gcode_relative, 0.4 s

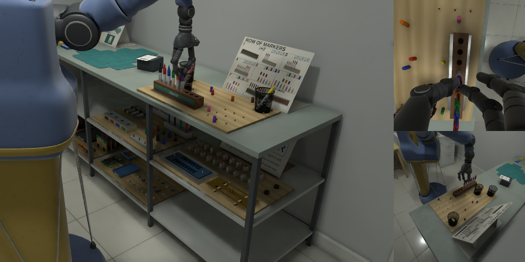R 427 -619 961, -1 1 -100, -59 81 2, 15, tips 0 -10 177, 15 45 178, -15 9 178. Base. Camera -1261 -479 1462, 90 -11 -43, -11 -99 4

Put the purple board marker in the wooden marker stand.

G91 G1 X0.0 Y0.0 Z0.0 A0.0 B0.0 C0.0 S22.6
M100 (thumb) 0.0 -5.3 -0.5
M100 (middle) 0.0 5.7 0.2
